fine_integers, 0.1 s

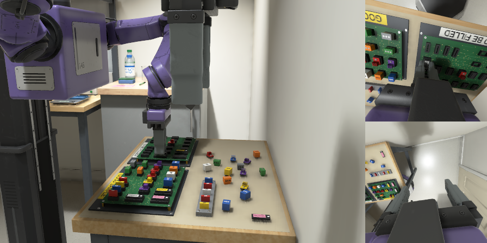R 519 -632 307, 0 0 -100, 0 -100 0, 94. L 362 -86 41, 0 0 -100, 1 100 0, 13. Base. Camera 560 -996 357, -14 96 -24, 99 14 -1
51933,-63198,30712,-31403,-23,-16,9400,36240,-8554,4129,90,31377,-75,1255,0,0,0

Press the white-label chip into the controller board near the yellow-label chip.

51929,-63182,30725,-31407,-24,-20,9400,36252,-8576,3715,92,31379,-70,0,4,0,1
